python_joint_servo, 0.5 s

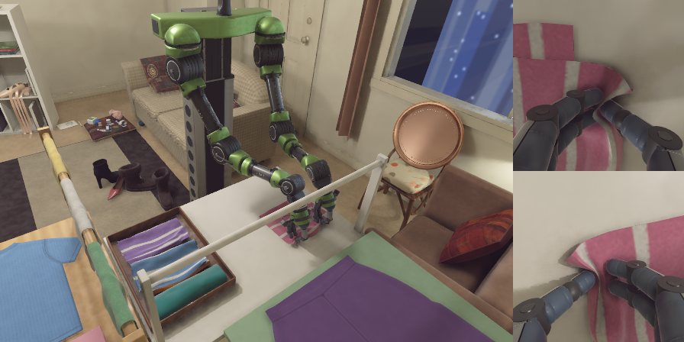R joints -14 33 62 -12 -59 -158, 715 -67 18, -2 0 -100, -100 8 2, 12, tips 0 -12 145, 12 16 146, -12 17 146. L joints -16 32 66 -13 -61 -162, 702 89 18, -2 1 -100, 100 1 -2, 0, tips 0 10 146, 12 -5 148, -12 -5 148. Torso joints 551. Base. Camera 1304 -770 1004, -63 50 -59, 60 80 5
right.servo_j([-0.241, 0.584, 1.090, -0.218, -1.024, -2.765])
right.gripper.move(0.012)
right.move_thumb(0.000, -0.012, 0.145)
right.move_index(0.012, 0.016, 0.146)
right.move_middle(-0.012, 0.017, 0.146)
left.servo_j([-0.271, 0.557, 1.148, -0.224, -1.061, -2.824])
left.gripper.move(0.000)
left.move_thumb(0.000, 0.010, 0.146)
left.move_index(0.012, -0.005, 0.148)
left.move_middle(-0.012, -0.005, 0.148)
torso.move(0.551)
base.move(0.000, 0.000, 0.000)

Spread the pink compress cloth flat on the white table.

right.servo_j([-0.241, 0.584, 1.086, -0.219, -1.020, -2.764])
right.gripper.move(0.000)
right.move_thumb(0.000, -0.003, 0.145)
right.move_index(0.012, 0.010, 0.146)
right.move_middle(-0.012, 0.011, 0.146)
left.servo_j([-0.270, 0.556, 1.142, -0.223, -1.056, -2.824])
left.move_thumb(0.000, -0.001, 0.142)
left.move_index(0.012, 0.006, 0.143)
left.move_middle(-0.012, 0.004, 0.143)
